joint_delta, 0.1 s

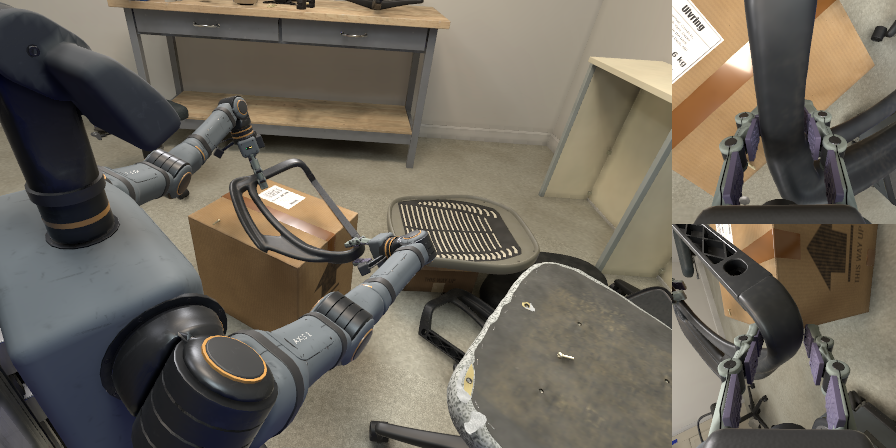R joints 52 -16 34 44 -77 1, 632 131 499, 1 81 -58, 8 -58 -81, 42. L joints 57 40 41 41 -103 -47, 590 511 560, 16 -29 -94, -39 -90 21, 36. Torso joints 306. Camera 13 -425 1166, 57 59 -57, 74 -67 5

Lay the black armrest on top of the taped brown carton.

R499503493519505499491 L485501520506503508490 T476
